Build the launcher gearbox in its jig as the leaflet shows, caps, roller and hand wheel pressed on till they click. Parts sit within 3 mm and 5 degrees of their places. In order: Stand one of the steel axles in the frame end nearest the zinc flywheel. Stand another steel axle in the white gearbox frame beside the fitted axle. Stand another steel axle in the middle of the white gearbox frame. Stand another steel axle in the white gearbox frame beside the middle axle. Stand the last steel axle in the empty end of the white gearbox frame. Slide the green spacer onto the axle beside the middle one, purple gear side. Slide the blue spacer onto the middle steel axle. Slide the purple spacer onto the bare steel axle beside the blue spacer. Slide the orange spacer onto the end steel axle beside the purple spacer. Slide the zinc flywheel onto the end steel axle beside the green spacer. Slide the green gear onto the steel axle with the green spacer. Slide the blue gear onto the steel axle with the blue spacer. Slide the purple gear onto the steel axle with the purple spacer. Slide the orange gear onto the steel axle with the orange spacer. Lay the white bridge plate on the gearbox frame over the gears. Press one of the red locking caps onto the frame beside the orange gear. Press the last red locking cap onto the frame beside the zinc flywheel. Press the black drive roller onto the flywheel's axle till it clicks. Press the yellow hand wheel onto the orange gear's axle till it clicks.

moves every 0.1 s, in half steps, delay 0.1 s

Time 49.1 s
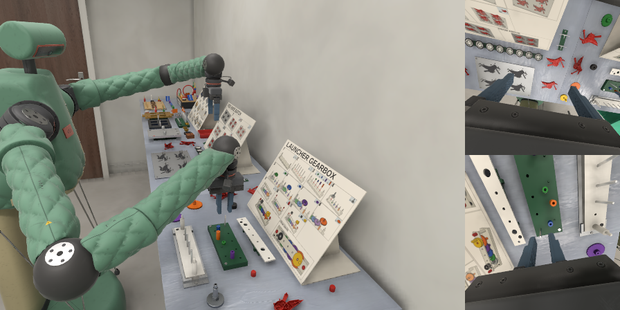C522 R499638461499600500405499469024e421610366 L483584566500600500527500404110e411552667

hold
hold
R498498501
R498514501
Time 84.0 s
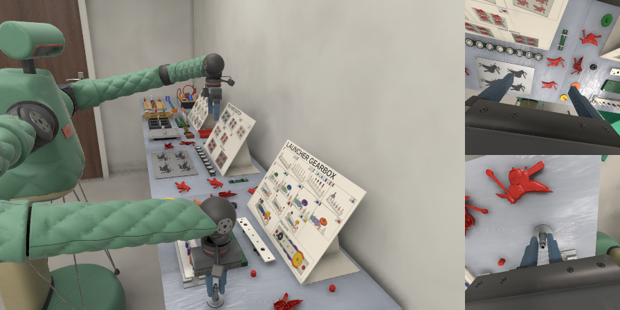C522 R495649388500600500405500469012e381568339 L483584566500600500528500404110e411552668

hold
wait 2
R495474504
R493450510
R486424526
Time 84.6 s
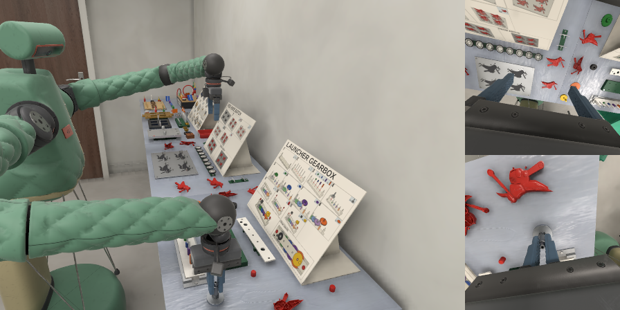C522 R495646389500600500405500469011e381567339 L483584566500600500528500404110e411552668

R477414546
R467420568
R461436582
R455454593
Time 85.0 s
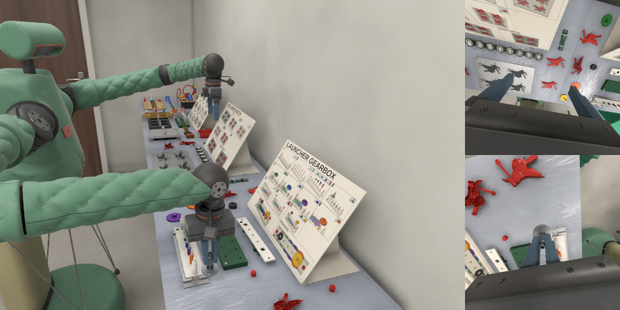C522 R490631399500600500405500469011e379564339 L483584566500600500528500404110e411552668

R452466597
R451478600
R452486601
R452496601
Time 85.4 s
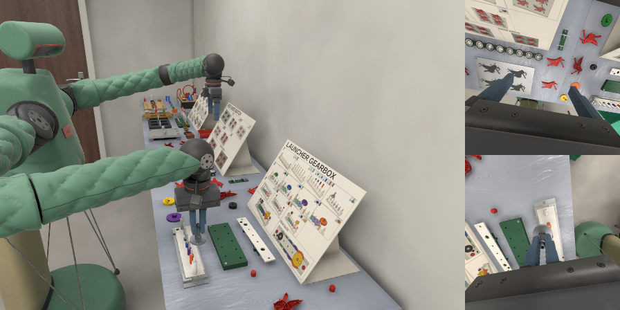C522 R481625419501600499405500469011e381568339 L483584566500600500528500404110e411552668

R451502604
R450510602e557574522
R456516595
R464522574
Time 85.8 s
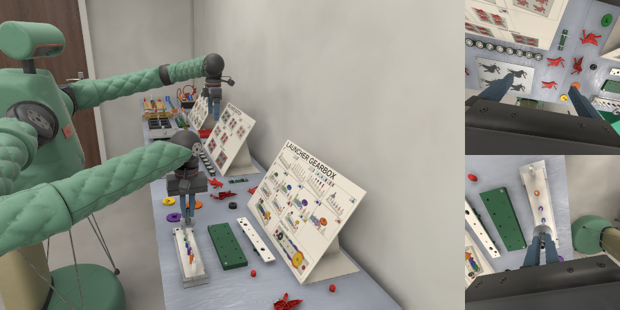C522 R471627440500600499405500469011e389579342 L483584566500600500528500404110e411552668

R473524552
R487514524
hold
R498498501
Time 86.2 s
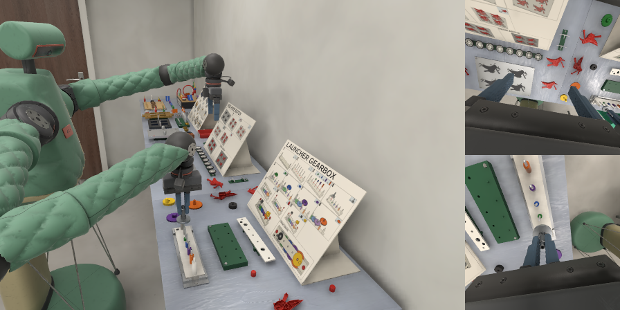C522 R467631449500600500405500469011e395587345 L483584566500600500528500404110e411552667

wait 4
R498496501
hold
hold
R498498501
R498502501
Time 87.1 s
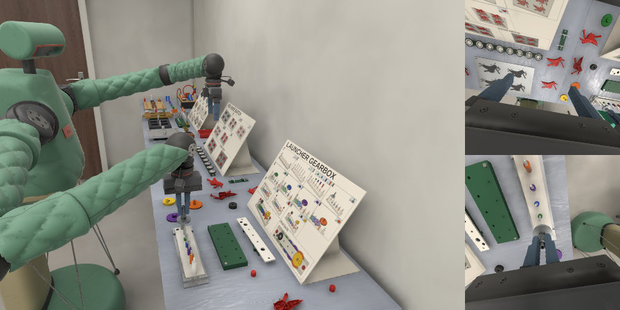C522 R467631449500600500405500469011e396587345 L483584566500600500528500404110e411552668

R496512502
R496516502
R496512502
hold
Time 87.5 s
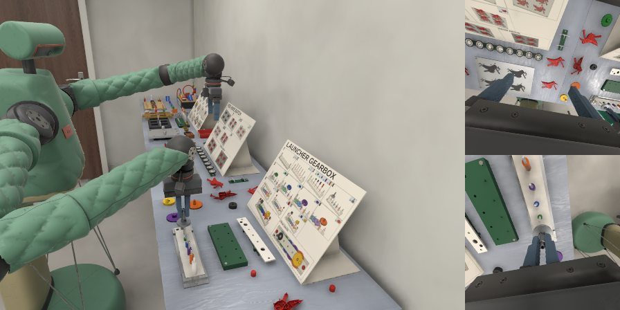C522 R467634449500600500405500469011e395588345 L483584566500600500528500404110e411552668

hold
hold
R498512501
R498530501
R498540501
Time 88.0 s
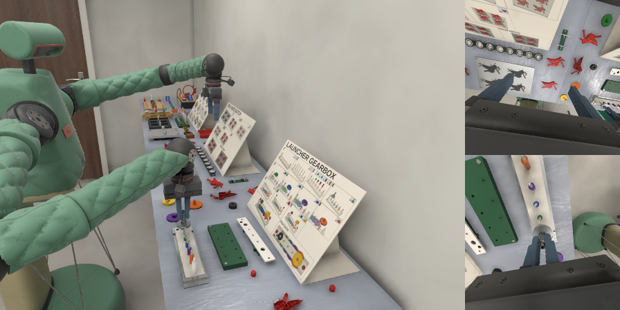C522 R467637449500600500405500469011e395588345 L483584566500600500528500404110e411552668

R497538499
R497526499
R496514502
hold
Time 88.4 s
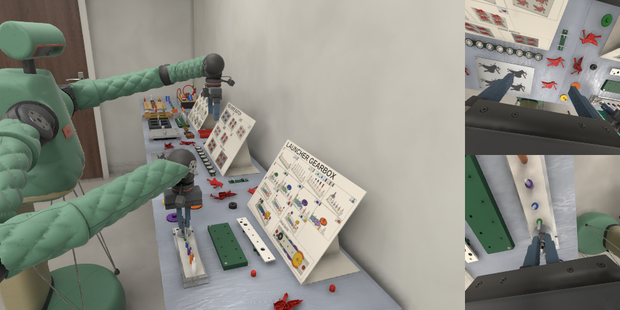C522 R467644449500600500405500469011e395589345 L483584566500600500528500404110e411552668

R498500501
R498498501
hold
R498498501500500500513
hold
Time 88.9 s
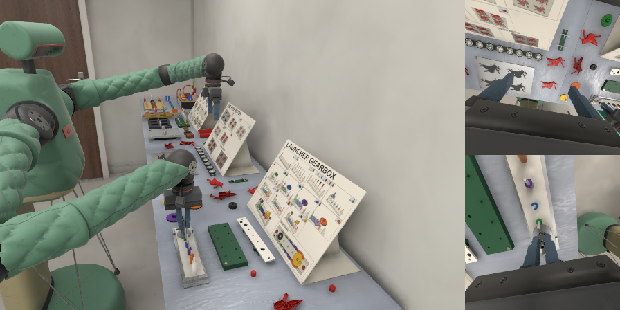C522 R467645449500600500405500469011e395589345 L483584566500600500528500404110e411552667

hold
hold
R496494502
R496478502
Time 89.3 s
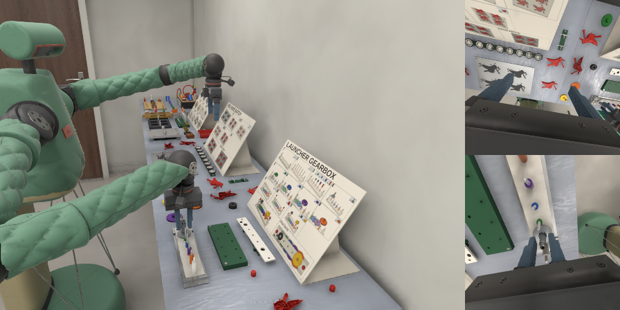C522 R467645449500600500405500469024e395589345 L483584566500600500528500404110e411552667

R500460504500500500508
R506446523
R515444548497500499500
R530456574496500500500
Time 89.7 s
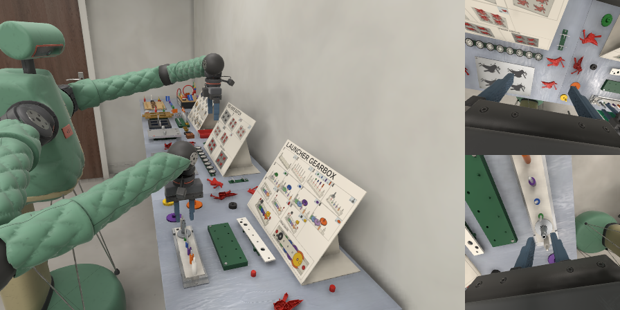C522 R468637452500600500405500469032e397591346 L483584566500600500528500404110e411552668

R543472593495500498500
R552486599495500498500
R558492601495500498500
R562498597495500498500
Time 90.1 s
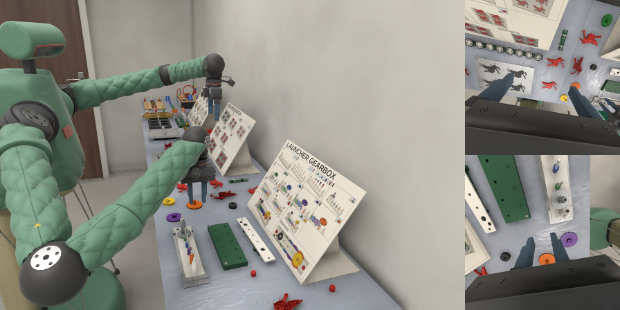C522 R478632470501600497405500470032e417609362 L483584566500600500528500404110e411552667

R564502592495500498500e594518593
R571506586497500497500e588478581
R576506584497500497500e584450572
R581510580497500497500e579444572
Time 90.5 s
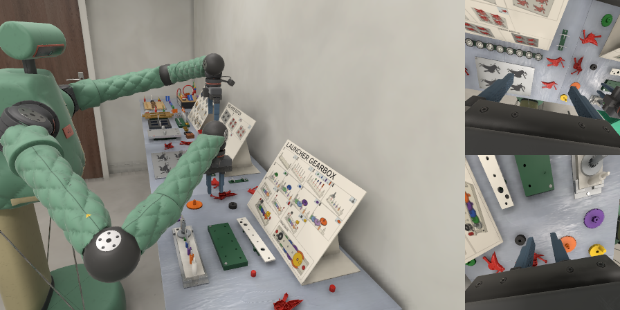C522 R492634489501600493405499469032e436614382 L483584566500600500528500404110e411552667

R586512577497500497500e576436575
R590516571497500497500e571434578
R594516567496500495500e566452586
R596518561496500495500e558484592
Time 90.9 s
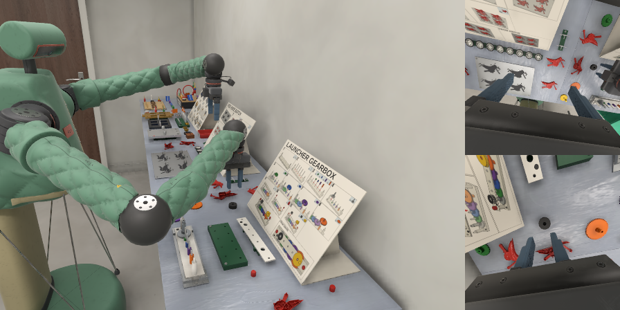C522 R510637505502599490405499469032e451601397 L483584566500600500528500404110e411551667

R599522558497500497500e551504597
R602522550497500497500
R605522546497500497500
R604526540497500497500
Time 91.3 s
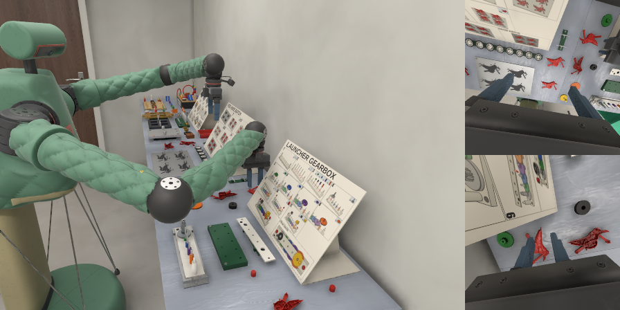C522 R531642517503599486405499470032e462598415 L483584566500600500528500404110e411551667

R603528532497500497500
R589526521496500495500
R568522513
R537516505
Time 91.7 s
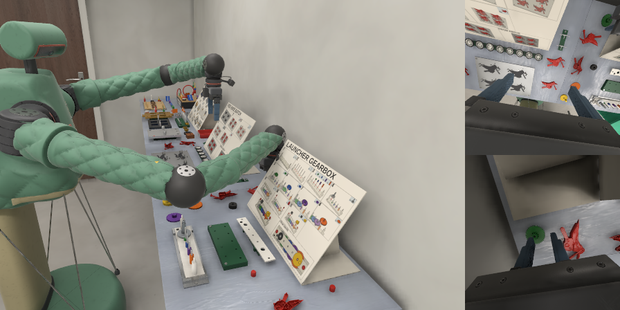C522 R551647524504598483405499470032e468598432 L483584566500600500528500404110e411551667

hold
hold
hold
R497512499
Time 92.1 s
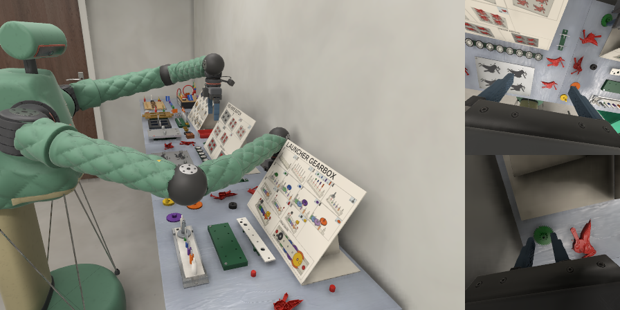C522 R554649524505598483405500470032e469598436 L483584566500600500528500404110e411551667

R495524498
R495524498
R497510499
R498500501
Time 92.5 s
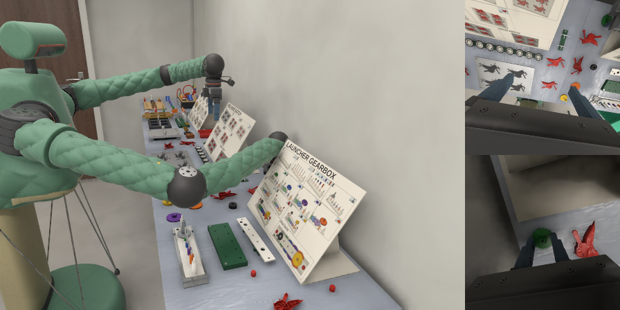C522 R554654523505598483405500470032e469600435 L483584566500600500528500404110e411551667

hold
R498496501500500500468
hold
hold
hold
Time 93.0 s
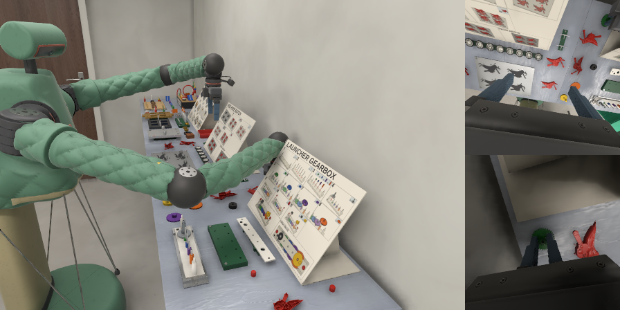C522 R554654523505598483405500470012e469600435 L483584566500600500528500404110e411551667

hold
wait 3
R487476500
R473456495
R445442486
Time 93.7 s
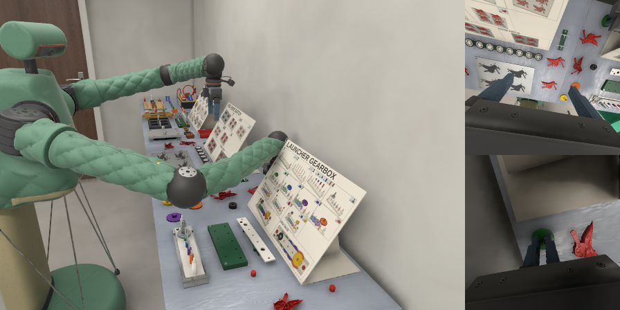C522 R552651523505598483405500470012e468599435 L483584566500600500528500404110e411551667

R418442476
R403448465
R399456458
R400466454e472488429
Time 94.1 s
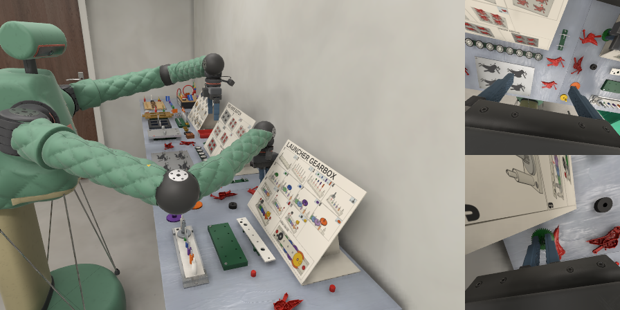C522 R536641517506598484405501469012e465596422 L483584566500600500528500404110e411551667

R400470449e470472426
R402474444e466476425
R403478437
R406480433
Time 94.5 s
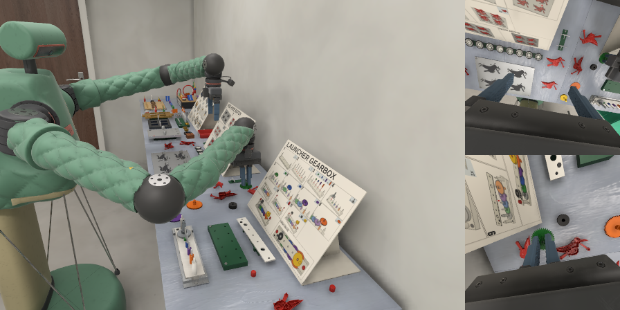C522 R516635506506598483405501469012e458591404 L483584566500600500528500404110e411551667

R410482429
R413484426
R415486420
R420490418
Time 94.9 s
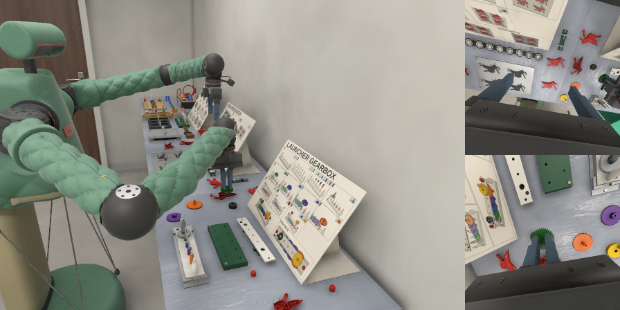C522 R498632491506598484405501469012e447590386 L483584566500600500528500404110e411551667

R422492412
R427494408
R432494404
R437498401
